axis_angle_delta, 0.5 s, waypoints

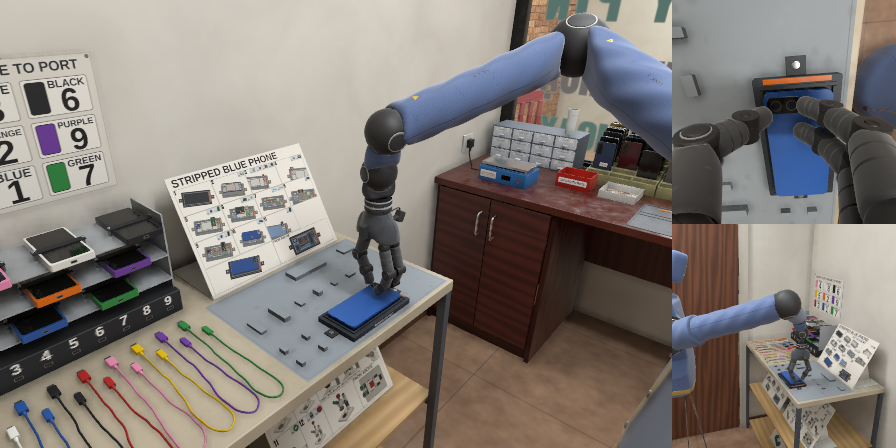R 746 -121 49, -1 0 -100, -100 3 1, 23, tips 0 -24 177, 15 22 178, -15 22 178. Base. Camera 84 557 636, 69 -58 -42, -65 -76 -1

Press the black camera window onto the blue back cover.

position: 0.0 0.0 0.9; gripper: 2.5; thumb: 0.0 -0.2 0.0; index: 0.0 0.2 0.0; middle: 0.0 0.2 0.0
